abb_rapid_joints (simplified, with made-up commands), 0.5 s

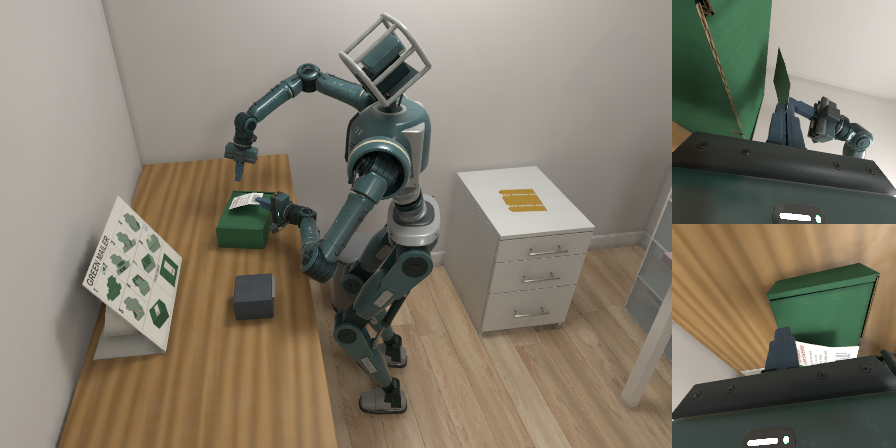R joints 105 23 -118 81 104 -57 -39, 566 -90 159, 19 16 -97, -98 -2 -20, 0. L joints 35 37 -81 114 -55 -49 7, 466 15 129, 88 -47 0, 0 1 100, 0. Torso joints 388. Base. Camera 13 1567 1119, 10 -82 -56, -99 -11 -1
T_ROB_R: MoveAbsJ [105.2,23.2,-118.1,81.4,104.3,-57.1,-38.8], v10, fine, tool0;
T_ROB_R: g_MoveTo 0.0;
T_ROB_L: MoveAbsJ [34.6,36.7,-81.3,114.4,-55.1,-48.9,7.5], v10, fine, tool0;
T_ROB_L: g_MoveTo 0.3;
Set_torso [388.5];
Set_base [0.0,0.0,0.0];

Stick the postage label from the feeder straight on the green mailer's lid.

T_ROB_R: MoveAbsJ [99.3,9.1,-118.8,73.7,101.9,-53.6,-31.1], v300, fine, tool0;
T_ROB_L: MoveAbsJ [32.3,35.5,-81.7,109.7,-60.8,-47.6,12.3], v60, fine, tool0;
T_ROB_L: g_MoveTo 1.8;
